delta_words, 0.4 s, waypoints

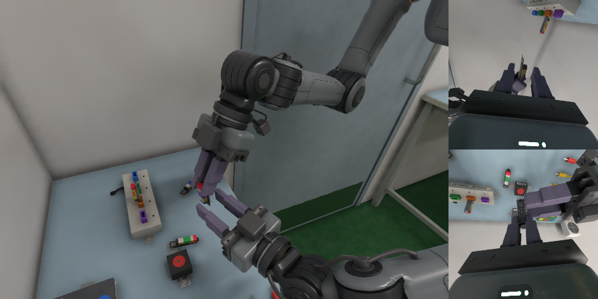R -31 340 331, -35 87 -34, 70 0 -71, 16. L -16 375 317, -71 0 71, -70 12 -70, 36. Base. Camera 547, 1 61 79, 100 -2 0

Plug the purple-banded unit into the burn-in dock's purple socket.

R left 92 down 39 away 45 tipnear 2 cw 14 tipleft 3 close 16 L right 36 near 35 B500500500
